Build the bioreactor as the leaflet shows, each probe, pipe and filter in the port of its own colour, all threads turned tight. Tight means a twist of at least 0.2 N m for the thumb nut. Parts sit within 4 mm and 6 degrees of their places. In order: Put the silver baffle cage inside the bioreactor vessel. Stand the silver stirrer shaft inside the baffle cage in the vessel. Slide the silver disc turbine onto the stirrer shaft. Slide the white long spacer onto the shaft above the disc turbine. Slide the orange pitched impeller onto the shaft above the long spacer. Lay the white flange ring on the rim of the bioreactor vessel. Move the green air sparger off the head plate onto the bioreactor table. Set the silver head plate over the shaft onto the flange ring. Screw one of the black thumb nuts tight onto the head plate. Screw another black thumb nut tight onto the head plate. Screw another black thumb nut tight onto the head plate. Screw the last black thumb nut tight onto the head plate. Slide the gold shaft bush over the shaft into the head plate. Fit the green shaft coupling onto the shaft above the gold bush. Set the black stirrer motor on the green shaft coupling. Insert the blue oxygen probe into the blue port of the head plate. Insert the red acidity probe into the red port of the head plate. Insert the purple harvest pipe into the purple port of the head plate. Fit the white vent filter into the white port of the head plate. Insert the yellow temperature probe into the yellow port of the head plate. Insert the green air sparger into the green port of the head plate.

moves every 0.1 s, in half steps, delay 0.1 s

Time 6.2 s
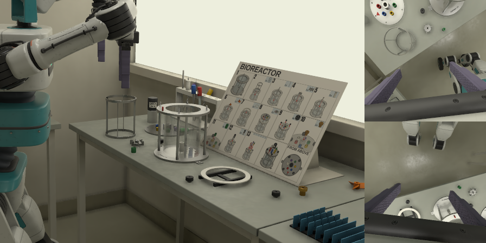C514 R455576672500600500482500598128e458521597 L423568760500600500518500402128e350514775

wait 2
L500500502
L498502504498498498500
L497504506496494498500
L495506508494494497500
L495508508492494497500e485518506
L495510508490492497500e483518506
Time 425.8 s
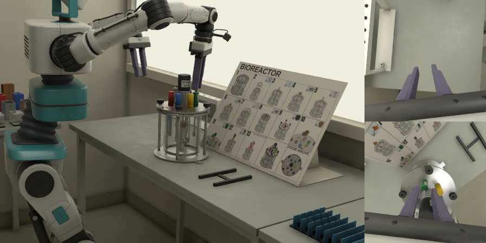C514 R515586731491599504469501405032e481519667 L456597845519597482431500427034e372556864

R515474417504564504500
R515484413504570504500
R517486413504572504500e477514417
R517486413504572504500e475520419
R518486411504572502500e472524423
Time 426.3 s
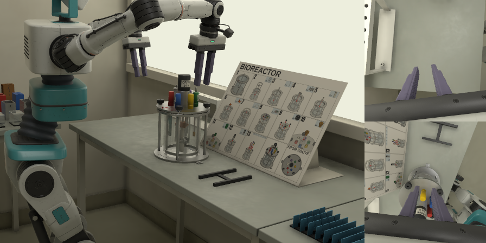C514 R520580708492599514418502443032e475517646 L456597845519597482431500427034e372556864

R520486412504572502500e470526426
R520486412504572502500
R520486412504572500500
R522486410504572500500e464534442
R522486410506572501500
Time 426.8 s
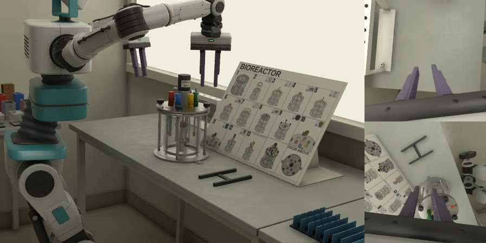C514 R525576683503598521400502509032e465524626 L456597845519597482431500427034e372556864

R522488408504572498500
R520486412504570498500
R516488425504560500500
R514492441502546500500
R509496469500524500500
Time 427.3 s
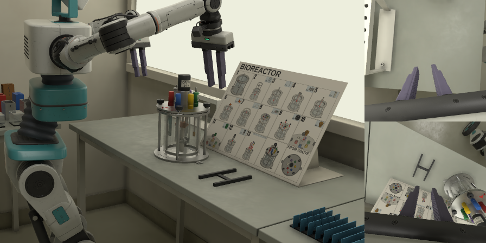C514 R530573660517597520425500566032e457532614 L456597845519597482431500427034e372556864

R501498490
hold
hold
R500500500500500500500
hold
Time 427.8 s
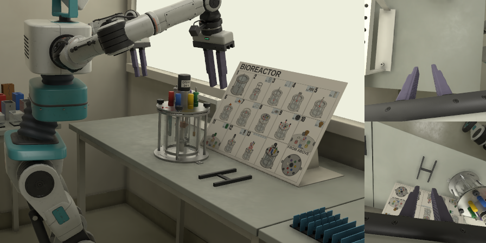C514 R531572658518597519429500571032e456533613 L456597845519597482431500427034e372556864

hold
hold
hold
hold
hold
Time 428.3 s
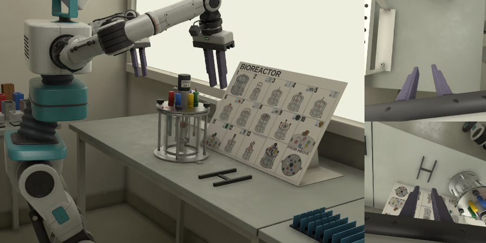C514 R531572658518597519430500571032e456533613 L456597845519597482431500427034e372556864

done
